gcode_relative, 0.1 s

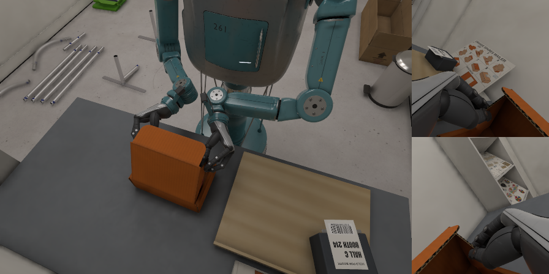R 521 -159 903, 95 24 -20, 25 -97 1, 0, tips 17 38 124, 21 51 125, 5 50 125. L 528 45 901, 93 -31 -19, -32 -95 -1, 0, tips 17 -40 124, 22 -53 126, 4 -52 125. Base. Camera 784 156 1499, -49 -20 -85, -34 94 -3

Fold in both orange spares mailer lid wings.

T1 G91 G1 X-4.2 Y0.3 Z-6.0 A0.3 B-1.1 C0.1 S0.0
T2 G91 G1 X-3.4 Y1.8 Z-7.0 A-0.7 B-0.8 C-0.4 S0.0
T2 M100 (thumb) -1.0 0.5 0.2
T2 M100 (index) 0.2 1.0 -0.4
